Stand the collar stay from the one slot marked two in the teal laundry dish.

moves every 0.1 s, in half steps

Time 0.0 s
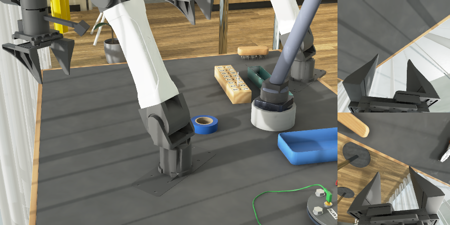C525 R521604641499600500440499420075 L431604522500600501440500420075

L500500500500500500495
L519500506500504500500
L547498517502510501495
L577496527502516501500
L598494534503520503495
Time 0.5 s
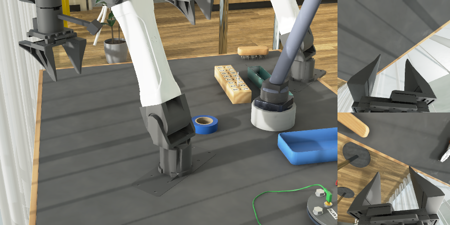C525 R521604641499600500440499420075 L441603526500600501434501425060

L612494537503522503500
L615494541504522502495
L615496541502522501500
L616496539501522503495
L616496539503524503500
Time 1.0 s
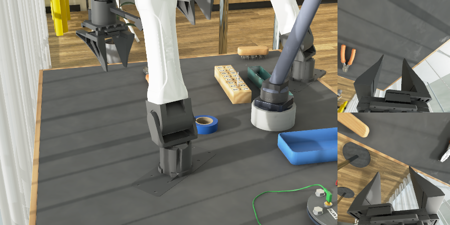C525 R521604641499600500440499420075 L468602535499600503421501439050

L614496538503524503495
L615496536503522503500
L615498536503522503495
L615498536504524502500
L616498539502524501495
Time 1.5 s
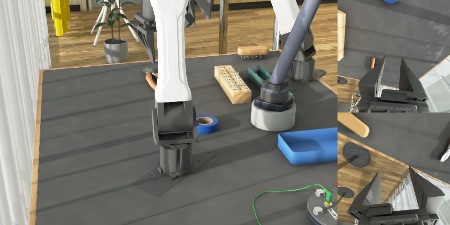C525 R521604641499600500440499420075 L495601544499600507411502455035

L616500539501524503500
L617504537503522503495
L616508534503522503500
L617510537501524503500
L618514540501524503500
